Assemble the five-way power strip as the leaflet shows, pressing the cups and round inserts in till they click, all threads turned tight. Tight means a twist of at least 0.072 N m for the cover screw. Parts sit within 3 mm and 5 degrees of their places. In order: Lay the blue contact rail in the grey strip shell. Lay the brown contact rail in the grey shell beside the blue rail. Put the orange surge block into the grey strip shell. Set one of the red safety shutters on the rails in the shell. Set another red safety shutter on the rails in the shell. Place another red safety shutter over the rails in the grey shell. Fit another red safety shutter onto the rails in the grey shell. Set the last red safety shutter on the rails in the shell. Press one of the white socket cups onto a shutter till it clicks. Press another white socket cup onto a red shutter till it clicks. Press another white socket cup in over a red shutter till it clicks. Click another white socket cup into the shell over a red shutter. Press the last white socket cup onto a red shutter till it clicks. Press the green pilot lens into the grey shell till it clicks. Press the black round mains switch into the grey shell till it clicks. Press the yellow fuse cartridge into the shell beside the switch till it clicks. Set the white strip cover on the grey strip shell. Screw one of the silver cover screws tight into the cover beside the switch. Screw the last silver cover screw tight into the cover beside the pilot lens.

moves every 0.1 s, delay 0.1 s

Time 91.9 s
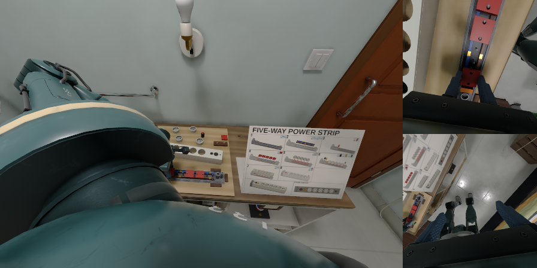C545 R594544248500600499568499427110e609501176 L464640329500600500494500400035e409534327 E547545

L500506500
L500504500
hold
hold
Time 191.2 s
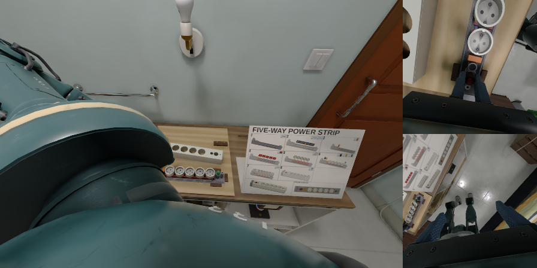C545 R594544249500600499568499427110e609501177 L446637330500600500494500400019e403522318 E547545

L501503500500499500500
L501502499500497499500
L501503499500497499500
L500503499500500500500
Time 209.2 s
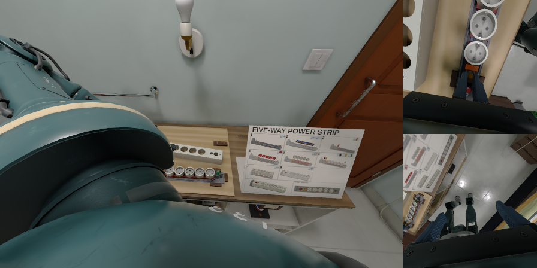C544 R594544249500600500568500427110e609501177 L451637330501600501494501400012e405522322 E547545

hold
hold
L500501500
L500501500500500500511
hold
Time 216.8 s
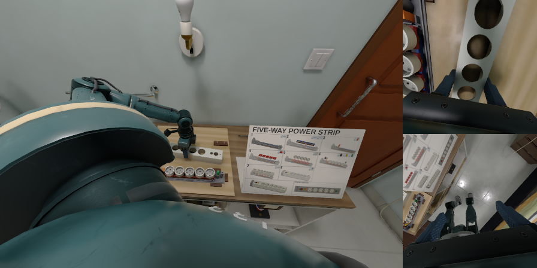C545 R594543248500600499568499427110e609501176 L483640358500600500519500598058e421548337 E547545

L500463498500507500500
L500461495500515500500
L500470490500528500500
L500483486500539500500
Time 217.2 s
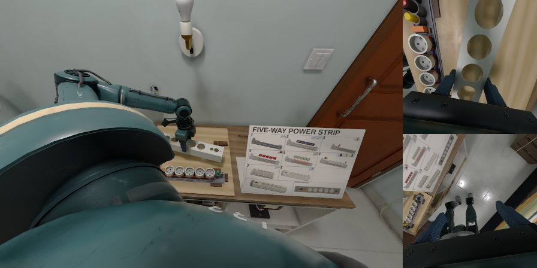C545 R594543248500600499568499427110e609501176 L483625357500600501535499594058e417542335 E547545

L500491485500544500500
L500493484500545500500
L500495484499546500500
L500496484499546500500
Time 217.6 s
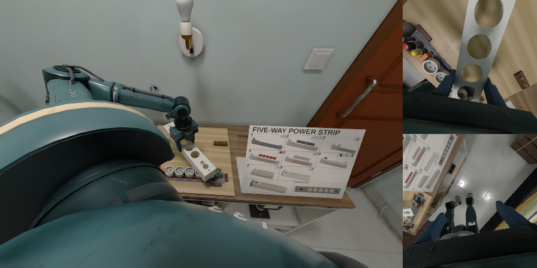C545 R594543248500600499568499427110e609501176 L483620350500600501585499553058e414539333 E547545

L500497484500546500500
L500497484500545500500
L500498484500546500500
L500499484500546500500
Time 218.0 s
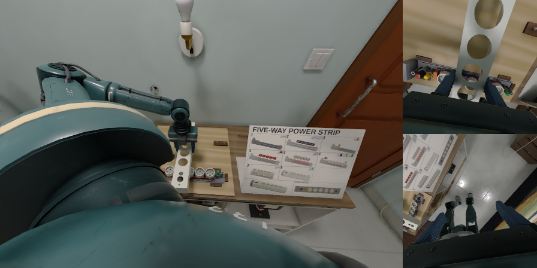C545 R594543248500600499568499427110e609501176 L483619343500600500599500487058e413537332 E547545

L500500484500546500500
L500501484500546500500
L500502484500546500500
L500502484500545500500
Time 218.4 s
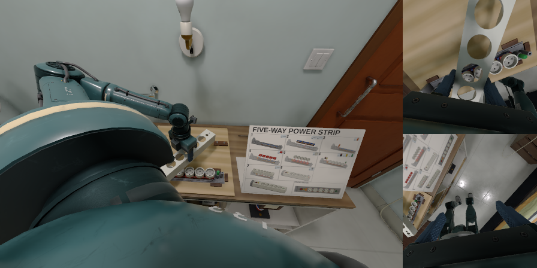C545 R594543248500600499568499427110e609501176 L483620336501600500568500427058e413536331 E547545

L500504484500544500500
L500507485500542500500
L500510488500534500500
L500512492500524500500
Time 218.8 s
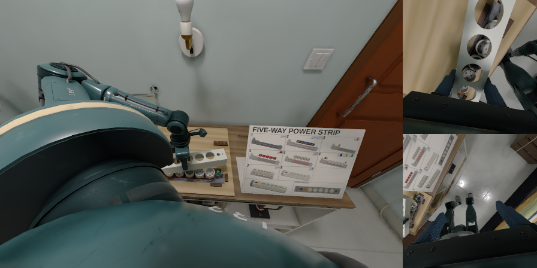C545 R594543248500600499568499427110e609501176 L482622329501600501511500401058e413537332 E547545

L500508495500514500500
hold
hold
L500500500
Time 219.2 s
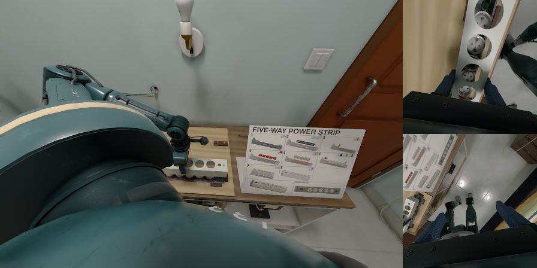C545 R594543248500600499568499427110e609501176 L482625328501600501494501400058e414538332 E547545

L500501500
L500504500
L500508499500500501500
L500508500
L500506500
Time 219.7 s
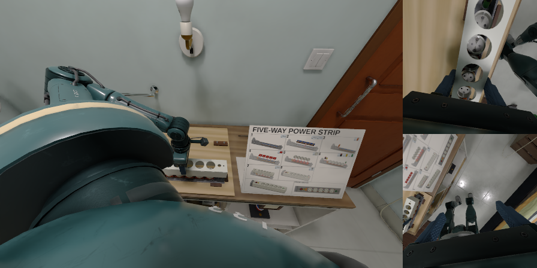C545 R594543248500600499568499427110e609501176 L483627327500600500494500400058e415540333 E547545

hold
hold
hold
L500505501
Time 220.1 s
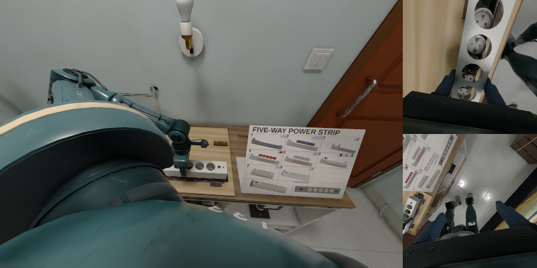C545 R594543248500600499568499427110e609501176 L483628327500600500494500400058e415541333 E547545

L500511501
L500515500
L500515499
L500511500
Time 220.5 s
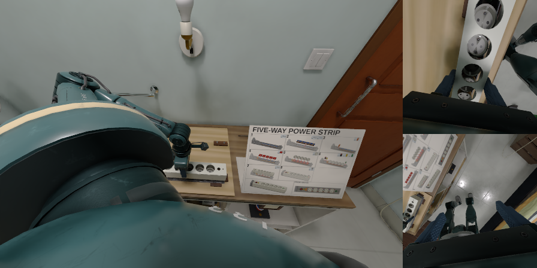C545 R594543248500600499568499427110e609501176 L482633328500600501494500400058e416543334 E547545

L500506500
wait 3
L500500500
hold
L500502500
